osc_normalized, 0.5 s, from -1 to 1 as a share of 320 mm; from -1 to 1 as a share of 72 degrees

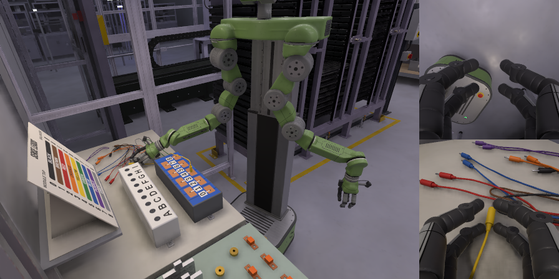R 551 -472 847, 72 -56 -42, -61 -79 0, 10, tips 18 -13 147, 18 13 147, -18 13 146, -18 -13 146. L 10 487 667, 0 0 -100, 89 46 0, 26, tips 18 21 147, 18 -21 147, -18 -21 147, -18 21 147. Base. Camera 1122 605 1586, -65 -58 -49, -64 76 -6

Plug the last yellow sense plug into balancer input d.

[0.000, 0.000, 0.000, 0.000, 0.000, 0.000, 1.00, 0.000, 0.020, 0.001, 0.000, -0.022, 0.001, 0.000, -0.023, 0.000, 0.000, 0.015, -0.001, 0.000, 0.000, 0.000, 0.000, 0.000, 0.000, 0.59, 0.000, 0.000, 0.000, 0.000, 0.000, 0.000, 0.000, 0.000, 0.000, 0.000, 0.000, 0.000, 0.000, 0.000, 0.000]
